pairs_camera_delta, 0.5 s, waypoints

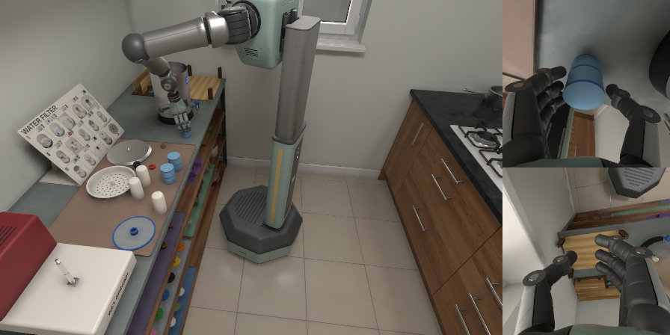R -117 -816 1691, -3 75 66, -17 65 -74, 25, tips 0 -23 145, 23 21 147, 0 21 146, -23 20 146. L -347 -223 1485, 16 73 66, -22 -63 75, 61, tips 0 38 145, 23 -36 146, 0 -41 147, -23 -35 146. Base. Camera 1723, 3 -75 -66

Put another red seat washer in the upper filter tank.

R: position x=+0 y=+0 z=+0 rotation rx=+0.1 ry=+0.0 rz=+0.0 grip=-1 thumb thumb_x=+0 thumb_y=+0 thumb_z=+0 index index_x=+0 index_y=+0 index_z=+0 middle middle_x=+0 middle_y=+0 middle_z=+0 ring ring_x=+0 ring_y=+0 ring_z=+0 | L: position x=+1 y=-33 z=-29 grip=-3 thumb thumb_x=+0 thumb_y=+1 thumb_z=+0 index index_x=+0 index_y=-1 index_z=+1 middle middle_x=+0 middle_y=+4 middle_z=+0 ring ring_x=+0 ring_y=-1 ring_z=+1 | base forward=+0 left=+0 turn_left=+0.0
